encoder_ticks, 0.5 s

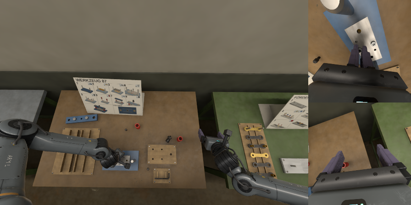R joints 9 73 -82 135 46 -58 -125, 311 -301 236, 62 -10 -78, -15 -99 0, 94. L joints 59 40 -132 111 -33 -42 -160, 188 219 60, 0 0 -100, -79 61 0, 11. Torso joints 724. Base. Head 0 69. Camera 216 0 951, 36 0 -93, 0 -100 0
2146,2875,1116,3580,2577,1387,620,94,2715,2505,541,3308,1675,1574,223,11,724,0,0,2048,2047,2831

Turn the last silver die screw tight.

2146,2876,1116,3580,2577,1387,620,94,2712,2506,545,3308,1673,1573,232,26,724,0,0,2048,2047,2831
